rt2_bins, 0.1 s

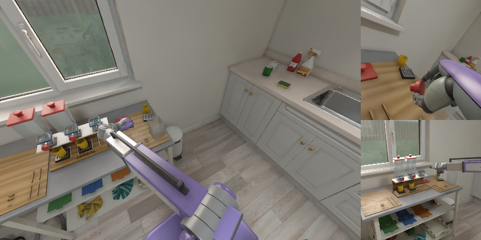R 754 31 157, 31 -20 -93, 38 -87 31, 4, tips 16 38 121, 15 82 123, 7 32 69, -8 29 64, -17 31 56. Base. Camera 23 124 874, 58 -41 -71, -58 -82 0

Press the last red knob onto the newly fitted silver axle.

0 123 146 132 138 113 121 255 128 128 128 128 128 128 128 128 128 128 128 128 128 128 128 128 128 128
